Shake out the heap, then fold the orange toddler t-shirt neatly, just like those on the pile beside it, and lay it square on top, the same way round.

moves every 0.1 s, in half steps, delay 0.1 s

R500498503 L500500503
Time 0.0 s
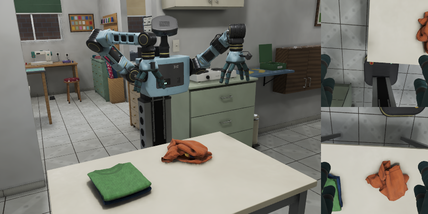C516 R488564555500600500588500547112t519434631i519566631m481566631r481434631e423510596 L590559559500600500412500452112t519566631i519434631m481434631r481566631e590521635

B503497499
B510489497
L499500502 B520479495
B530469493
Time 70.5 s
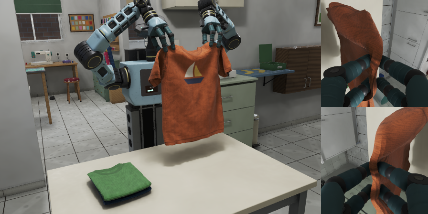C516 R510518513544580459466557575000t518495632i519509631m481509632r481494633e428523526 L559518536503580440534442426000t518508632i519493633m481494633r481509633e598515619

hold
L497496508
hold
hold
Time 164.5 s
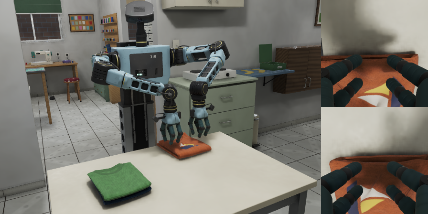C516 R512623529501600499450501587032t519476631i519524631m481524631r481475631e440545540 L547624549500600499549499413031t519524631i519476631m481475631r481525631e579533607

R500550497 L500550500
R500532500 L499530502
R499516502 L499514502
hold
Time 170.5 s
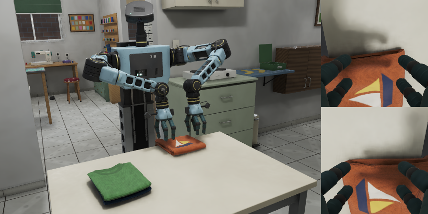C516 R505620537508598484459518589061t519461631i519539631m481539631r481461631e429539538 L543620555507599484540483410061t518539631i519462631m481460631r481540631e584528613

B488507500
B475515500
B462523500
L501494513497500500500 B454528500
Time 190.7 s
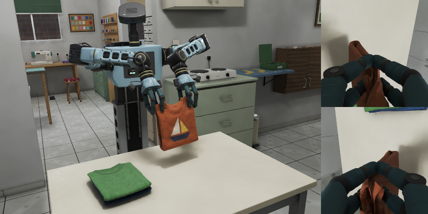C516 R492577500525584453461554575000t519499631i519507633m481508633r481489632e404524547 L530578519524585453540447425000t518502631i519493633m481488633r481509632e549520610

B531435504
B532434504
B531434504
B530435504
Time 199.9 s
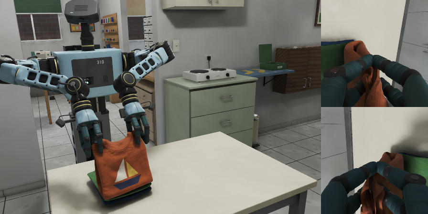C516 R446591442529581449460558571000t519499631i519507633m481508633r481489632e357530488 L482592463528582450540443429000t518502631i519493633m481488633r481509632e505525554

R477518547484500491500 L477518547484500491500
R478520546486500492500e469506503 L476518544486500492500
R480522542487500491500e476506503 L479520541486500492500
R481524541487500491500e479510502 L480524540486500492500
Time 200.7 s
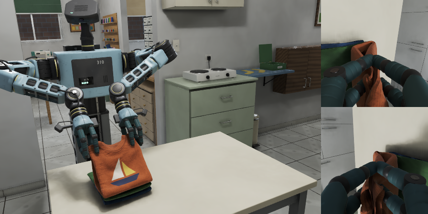C516 R439598454536569437466572561000t519499631i519507633m481508633r481489632e348534489 L476599475535570438535429439000t518502631i519493633m481489633r481509632e506525555

R484530533489500492500 L483530535487500494500e491510492
R484530533490500493500 L484530533489500495500e492518490
R484532533490500493500 L485532531490500493500
R485534531491500496500 L485534531492500494500
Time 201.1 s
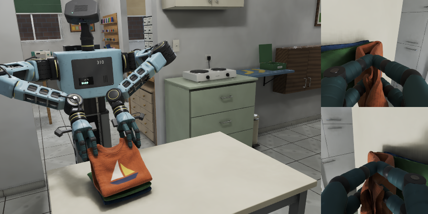C516 R437603459538564433469577556000t519499631i519507633m481508633r481489632e346538489 L473604480537565433532424444000t518502631i519493633m481489633r481509632e505527554

R487536530491500496500 L485536529492500494500
R486536527492498497500 L485536529493500495500
R486538527492498497500 L486536527493500495500
R487538525493500495500 L486538527492500497500
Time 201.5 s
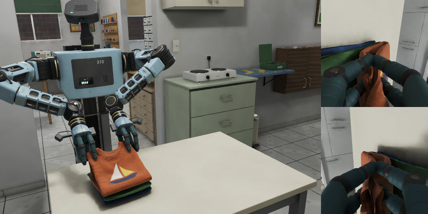C516 R435609463540560431470580552000t519499631i519507633m481508633r481489632e346542489 L471610484539561431530421447000t518502631i519493633m481489633r481509632e504531552

R488538524 L489538526
R490538525497500498500 L488540524
R488540524 L491540523497500498500
R490540522497500498500 L490540522e485528490
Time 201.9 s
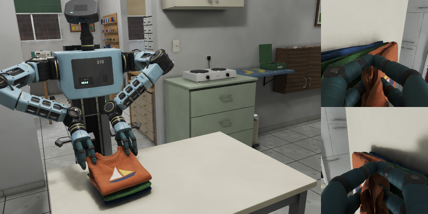C516 R433615466541558429472582551000t519499631i519507633m481508633r481489632e346547490 L469616487539559429530419449000t518502631i519493633m481489633r481509632e502536551

R491540520 L490540522e484524489
R491540520 L491538520
R492534519 L490534518
R494528515 L494528515
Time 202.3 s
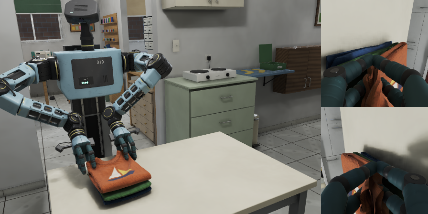C516 R431622469541557429473582550000t519499631i519507633m481508633r481489632e346551490 L468623490540558429529419450000t518502631i519493633m481489633r481509632e500540549

R498516510
hold
Lm500542467r500457467
L500506503
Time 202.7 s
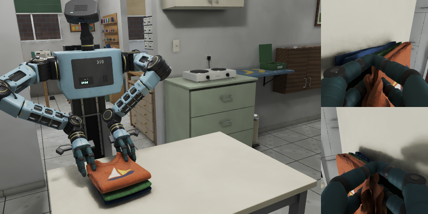C516 R431624470541557428473582550000t519499631i519507633m481508633r481489632e347552490 L467624491539558429529418450000t518502631i519493633m481490632r481510632e499541549

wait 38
R502498501t500525482i500461469m500460469r500540471 L503502502t500476483i500539469m500540470r500459470
R503496500t500509491i500478484m500477484r500524485 L504500501t500491492i500522484m500524484r500476484
R506494499t500486499i500505497m500505497r500498497 L506498499t500514499i500494496m500497496r500503496
R506492499t500477500i500520499m500520498r500484499 L508496499t500522501i500479499m500483499r500517499
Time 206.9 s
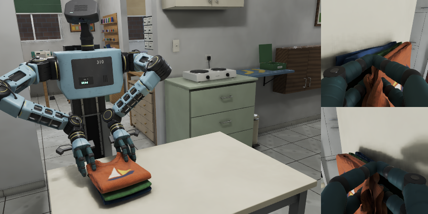C516 R431624470541557429473582550000t519496630i519507631m481508632r481489632e347552490 L467624491539558429529419450000t518504630i519494631m481490632r481511632e500541549

R506490499t500478501i500522501m500522499r500481500 L507494500t500521502i500478501m500480500r500519500
R506490499499500502500t500485501m500520499r500482500 L507492500t500515501m500478501r500518500
R503492500m500517500r500492500 L504492501m500478501r500508500
R503494500m500515500r500499500 L504494498m500479500r500501500
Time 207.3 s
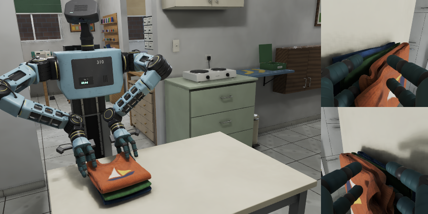C516 R432622469541557428473582550036t519473631i519526631m481523629r481471631e347551490 L468623491539558429529419450036t518526631i519474631m481480629r481529631e500540550

R503494500m500514501 L503494500m500480501
R502494501m500513501 L502494501m500481501r500498500
R499494502 L500494503m500481502
R497494505m500511502 L498494506
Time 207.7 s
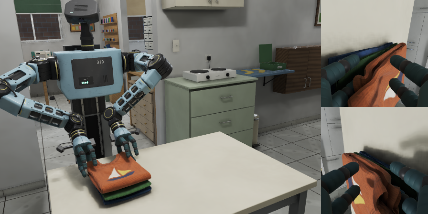C516 R432621469541557428473582549039t519472631i519528631m481529629r481472631e347551490 L469621490540558429529418450039t518528631i519472631m481473629r481529631e501539550

R494494508 L496496509
R494494513m500508502 L494496513
R491496516m500506502 L491498516m500485502
R489498519 L491498520m500486502
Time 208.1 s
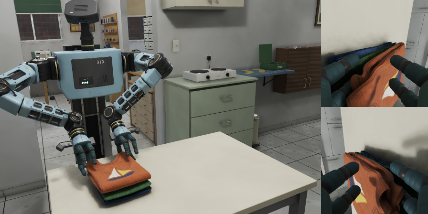C516 R432620470541557428473582550039t519472631i519528631m481533631r481472631e346550490 L468620491540558429529419450039t518528631i519472631m481470630r481529631e501539550

R487500525m500503501 L487500525m500488502
R485500529m500502501 L485500529
R483500532m500501500 L483502532m500489501
R482500533m500500501 L482502533m500490501
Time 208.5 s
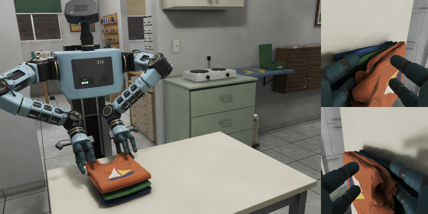C516 R430619473541557428472582550039t519472631i519528631m481533632r481472631e345551490 L466620494540558429529418450040t518528631i519472631m481469632r481529631e501539550

R480502535m500499500 L481502538e487506494
R481500538m500499500e494502501 L480502540m500491501e487504494
R480500540m500498499 L479502541
R479500541m500497499 L479498541m500502499
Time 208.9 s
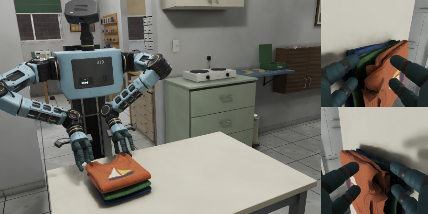C516 R427620479541557428472582550040t519472631i519528631m481532632r481472631e343552491 L463620500540558429529419450040t518528631i519472631m481463632r481529631e499540549

R479498541m500497499 L479498541m500509499
R481498538 L481496538
R484496530 L484496533m500507499
R488498524e489510505 L487496525
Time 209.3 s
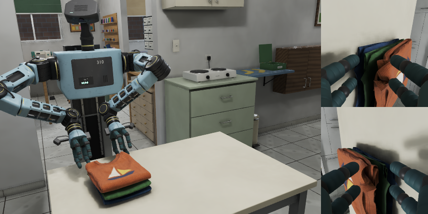C516 R423620485541557428472582549040t519472631i519528631m481529631r481472631e342553492 L460620506540558429529419450040t518528631i519472631m481469632r481529631e498541548

R491498516
hold
hold
hold
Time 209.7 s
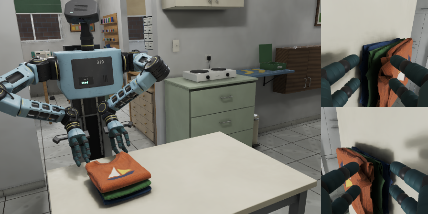C516 R422619487541557428472582550040t519472631i519528631m481529631r481472631e341554492 L459620508540558429529419450040t518528631i519472631m481472631r481529631e497542548

hold
hold
hold
R502500504
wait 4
R500490503t500512500i500488500m500488500r500512500 L500492503t500488500i500512500m500512500r500488500
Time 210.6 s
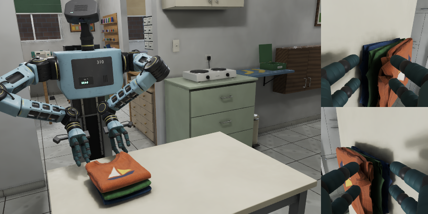C516 R422620487541557428472582550040t519472631i519528631m481529631r481472631e341554492 L459620508540558429529419450040t518528631i519472631m481472631r481529631e497542548

R499482502 L502482504
R497470500t500503500i500497500m500497500r500503500 L502470504t500495500i500505500m500505500r500495500
R497464500t500508497i500486496m500487496r500513496 L502464504t500492497i500513496m500512496r500488496
R500462497t500502500i500497500m500497500r500503500 L504464501498500499500t500498500i500502500m500503500r500497500
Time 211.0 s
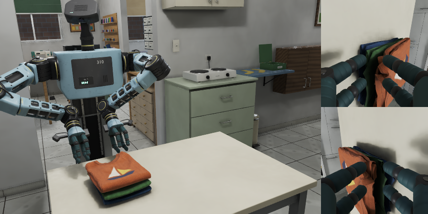C516 R422616487541557428472582550021t519482631i519519631m481519631r481481631e340552492 L459616508539558429529419450019t518518631i519482631m481482631r481518631e499540549

R502464494t500510497i500486495m500486496r500514496 L505466496t500491497i500514495m500514495r500486495
R506468485t500516493i500477488m500477489r500523489 L508470486t500484493i500524488m500523489r500477489
R510472475t500498501i500503501m500502501r500497501 L513472475t500502501i500497501m500497501r500503501e510472507
R515478464 L517478465m500490504r500509504
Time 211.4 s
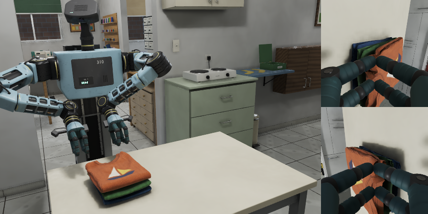C516 R422611485541557428472582550000t519492628i519505626m481506627r481494627e338549492 L460611506540558429529418450000t518508628i519496626m481494627r481506627e500536550

R519482459r500490504 L519482459
R520488458 L520488458
R520492460 L519494459m500498501
R521496459 L521498459
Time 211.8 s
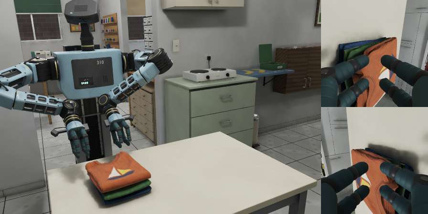C516 R425609478541557428472582550015t519484631i519515631m481515631r481484631e338547492 L463609499540558429529418450015t518516631i519485631m481484631r481515631e502533551

R521498459 L521500459
R520498460 L520500460
R518502464 L518502464
R515506469e513494495 L515506471e497498498
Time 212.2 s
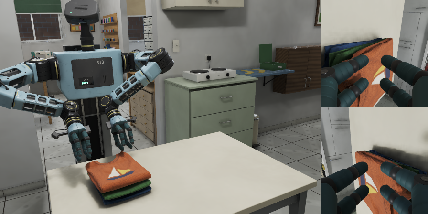C516 R428609471540557428472582550015t519484631i519516631m481515631r481484631e339546491 L466609493540558429529418450015t518516631i519485631m481484631r481515631e503533551

R512514476 L512514476e495506497
R508524486 L508524486e492512494
R505536493 L505536493
R504540498 L504540498
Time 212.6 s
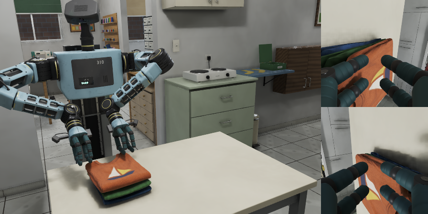C516 R430612468541557428472582550015t519484631i519516631m481515631r481484631e341547491 L467613489540558429529418450015t518516631i519485631m481484631r481515631e502535551

R503540500 L502542501
R500536503 L500536503
R500528503 L499528502
R499518504 L499518502
